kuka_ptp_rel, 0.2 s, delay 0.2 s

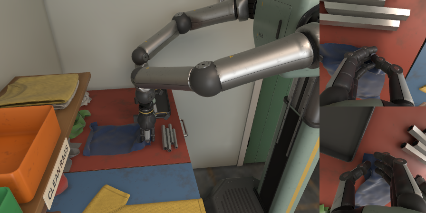R joints 74 24 -97 69 -71 -5 11, 581 -154 832, -4 7 -100, -53 84 7, 7, tips 0 -13 145, 23 11 146, 0 12 147, -23 11 146. L joints 72 2 -93 52 -74 -12 47, 586 3 830, 1 -2 -100, 3 100 -2, 0, tips 0 4 143, 23 1 143, 0 -12 147, -23 0 143. Torso joints 812. Base. Camera 577 799 1511, -5 -84 -54, -100 8 -3

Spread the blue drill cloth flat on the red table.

R: PTP_REL {A1 0.77, A2 -0.77, A3 -1.34, A4 -0.97, A5 0.14, A6 1.33, A7 -6.56}
R: GRIP(11.0)
R: SET_index({index_x 0.0, index_y 1.4, index_z 0.0})
R: SET_middle({middle_x 0.0, middle_y 1.0, middle_z 0.8})
